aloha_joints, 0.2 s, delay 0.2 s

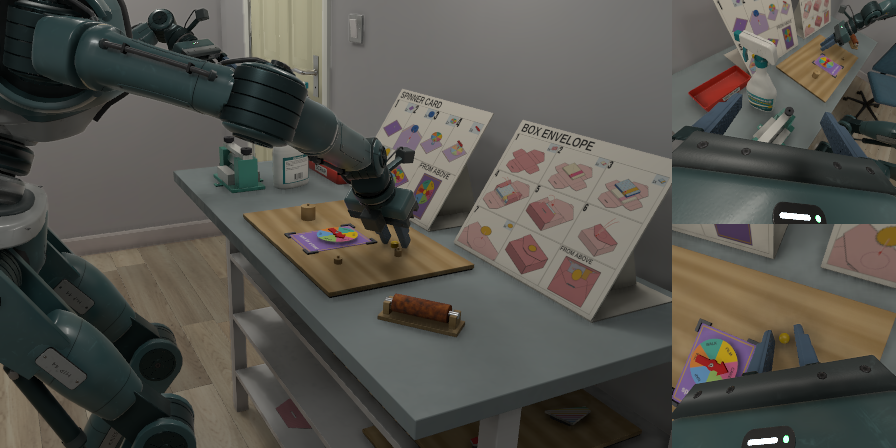R joints 77 41 -105 87 -110 32 16, 577 -144 28, 45 37 -81, 65 -76 1, 28. L joints -26 53 50 115 109 -80 131, 367 394 241, 55 -64 -54, -77 -64 -3, 110. Torso joints 332. Base. Camera 126 -1200 456, 29 90 -33, 95 -30 1
[-0.446, 0.930, 0.868, 2.006, 1.903, -1.391, 2.292, 1.00, 1.349, 0.711, -1.833, 1.518, -1.918, 0.551, 0.288, 0.26, 0.332, 0.000, 0.000, 0.000]

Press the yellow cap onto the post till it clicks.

[-0.446, 0.930, 0.868, 2.006, 1.903, -1.391, 2.292, 1.00, 1.349, 0.712, -1.833, 1.519, -1.919, 0.552, 0.288, 0.09, 0.332, 0.000, 0.000, 0.000]
